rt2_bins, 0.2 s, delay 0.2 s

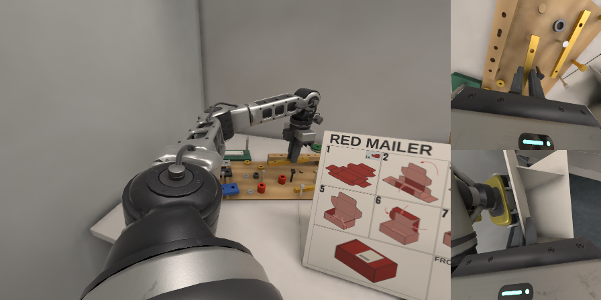R 242 -111 174, -46 35 -81, 87 0 -50, 3. L 447 518 85, 0 0 -100, -8 -100 0, 12. Base. Head 74 29. Camera 66 87 405, 25 84 -48, 96 -28 0

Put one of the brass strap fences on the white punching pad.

0 128 128 128 128 128 128 255 105 157 141 126 128 122 254 128 128 128 128 128
